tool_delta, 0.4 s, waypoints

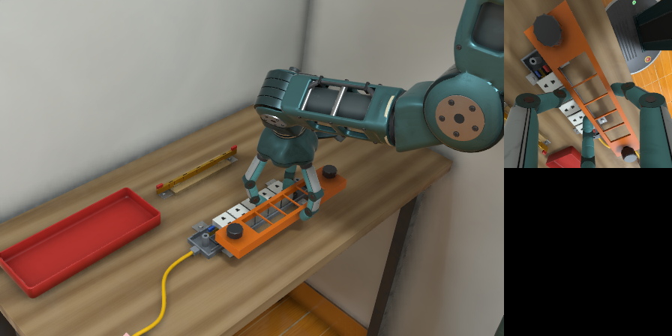R 89 664 786, 2 100 -2, -27 -1 -96, 61, tips 0 -34 151, 41 24 152, -30 17 151. Base. Camera 733, 3 61 79, 100 -5 0

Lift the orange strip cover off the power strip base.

R527515536499501500485t501509498i474484492m517499496 B500500500
